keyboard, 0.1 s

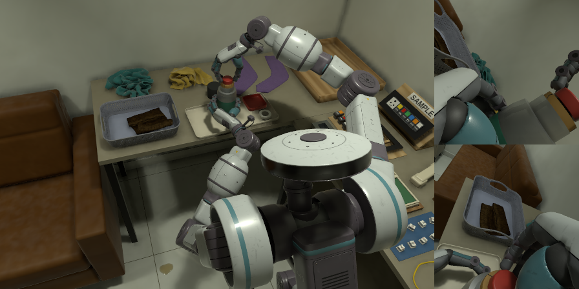R 63 853 1193, 1 100 0, -100 1 2, 42, tips 21 26 153, 30 88 155, 6 87 154. L 62 971 1180, 13 0 99, 99 2 -13, 78, tips 26 -10 154, 31 -109 155, 6 -109 154. Base. Camera 1890, 1 73 68, 100 -2 0

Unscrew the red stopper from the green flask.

R> e9 z12 thumb 0 -2 0 index 0 3 0 middle 0 2 0 L> x14
